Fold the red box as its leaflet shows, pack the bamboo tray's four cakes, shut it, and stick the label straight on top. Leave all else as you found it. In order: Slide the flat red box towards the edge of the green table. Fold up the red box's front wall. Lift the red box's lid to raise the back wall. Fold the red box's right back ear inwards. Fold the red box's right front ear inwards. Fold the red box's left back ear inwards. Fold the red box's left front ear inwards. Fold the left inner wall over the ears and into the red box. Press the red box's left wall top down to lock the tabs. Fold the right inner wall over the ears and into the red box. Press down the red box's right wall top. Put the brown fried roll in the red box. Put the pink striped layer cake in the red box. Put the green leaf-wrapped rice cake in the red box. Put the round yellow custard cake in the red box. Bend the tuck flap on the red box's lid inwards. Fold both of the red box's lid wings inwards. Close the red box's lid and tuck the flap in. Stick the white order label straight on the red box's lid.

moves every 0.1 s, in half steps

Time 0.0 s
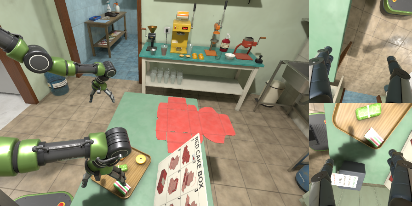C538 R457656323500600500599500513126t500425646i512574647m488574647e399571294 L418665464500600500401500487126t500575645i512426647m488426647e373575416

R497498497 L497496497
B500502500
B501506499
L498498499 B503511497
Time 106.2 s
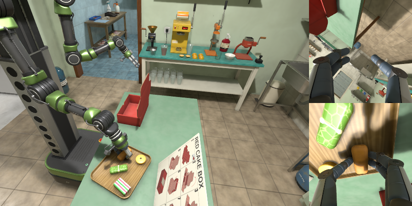C538 R466684374508599511419500558034t500475646i512525646m488525647e369613412 L469644559567564463494554584051t500535645i512466647m488467646e358616525

Rt500503499i500499500m500498499
hold
Rt500504499i500498500m500498499
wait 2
R497486501
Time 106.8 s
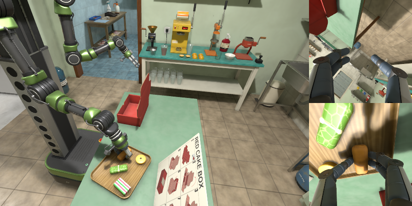C538 R466684374508599511419500558032t500476645i512525647m488525646e369613412 L469644559567564463494554584051t500535645i512466647m488467646e358616525

R497472501
R497450501
R499432508500502500500
R493426549506512502500
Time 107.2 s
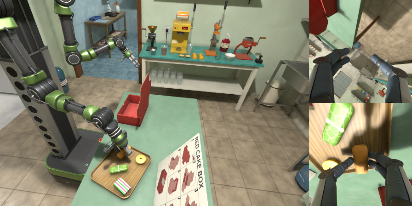C538 R466678374508599511419500558031t500476645i512525647m488524646e368614412 L469644559567564463494554584051t500535645i512466647m488467646e358616525

R487428596509524506500
R483436635510534508500
R483440655510540508500
R487444663512542509500
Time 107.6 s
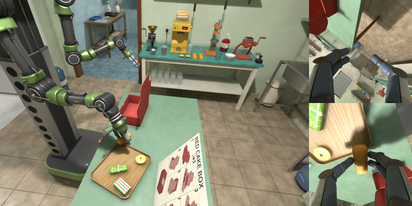C538 R464668391506599514428495569031t500476645i512525647m488524646e364615417 L469644559567564463494554584051t500535645i512466647m488467646e358616525

R491446662513544510500
R498448661517548511500
R506450662519548512500
R516458666513540512500
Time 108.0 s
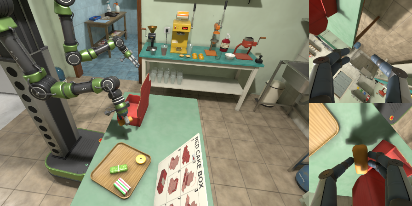C538 R463660416506598520447486584031t500476645i512525647m488524646e365615421 L469644559567564463494554584051t500535645i512466647m488467646e358616525

R523468669503532510500i500497499
R526486672493534512500
R529504669484542513500
R532518662481556510500
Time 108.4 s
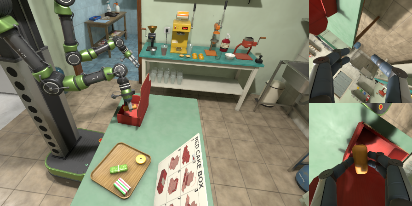C538 R467657442504598518465484592031t500476645i512524646m488524646e376612429 L469644559567564463494554584051t500535645i512466647m488467646e358616525

R534526652478570502500
R539528640478582491500
R538524625476584484500
R529514589483564484500
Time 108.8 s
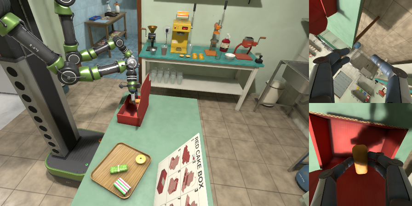C538 R473662464509600504503496600031t500476645i512524646m488524646e390603443 L469644559567564463494554584051t500535645i512466647m488467646e358616525

R515506549489540489500
hold
hold
hold
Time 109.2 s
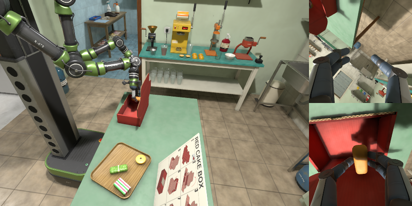C538 R476663470514599497520500598031t500476645i512524646m488524646e395598448 L469644559567564463494554584051t500535645i512466647m488467646e358616525

hold
R500530500
R501564503
R500588500
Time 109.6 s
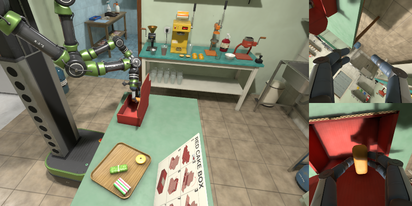C538 R476666470513599497520500598031t500476645i512524646m488524646e396597449 L469644559567564463494554584051t500535645i512466647m488467646e358616525

R498594499
R496582499
R496566499
R496546499
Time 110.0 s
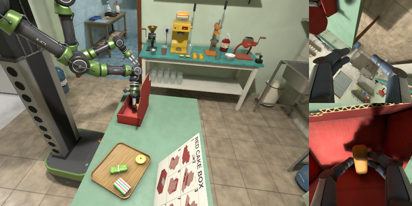C538 R476679470513599497520500598031t500476645i512524646m488524646e401593451 L469644559567564463494554584051t500535645i512466647m488467646e358616525

R496530499
hold
hold
R498500499
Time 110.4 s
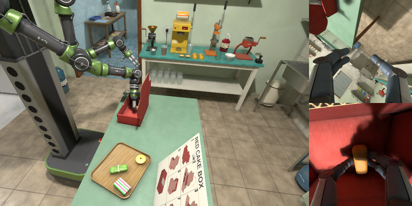C538 R476684470513599497520500598031t500476645i512524646m488524646e403590452 L469644559567564463494554584051t500535645i512466647m488467646e358616525

hold
hold
hold
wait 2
R497496497
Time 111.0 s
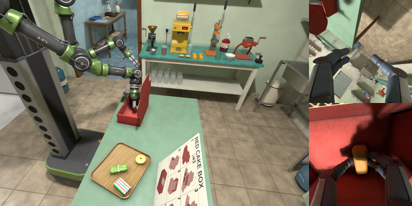C538 R476684470514599497520500598031t500476645i512524646m488524646e403590453 L469644559567564463494554584051t500535645i512466647m488467646e358616525

hold
R495498496
hold
hold
